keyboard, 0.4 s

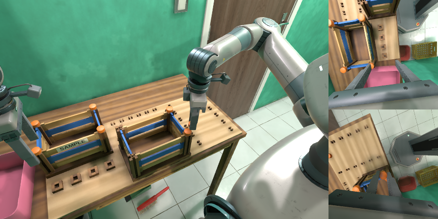R 113 528 494, 1 100 1, -5 1 -100, 27. L -388 475 337, 0 100 0, 46 0 -89, 90. Camera 713, 1 68 73, 100 -1 0

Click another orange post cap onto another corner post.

R> a86 r1 s50 x10
